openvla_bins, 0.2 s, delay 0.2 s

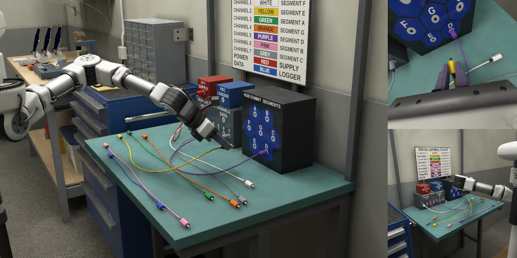R 101 50 1345, 71 59 37, 24 30 -92, 14. Base. Camera 563, -4 -95 -32

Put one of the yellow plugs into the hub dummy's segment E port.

144 132 143 127 112 123 0 128 128 128
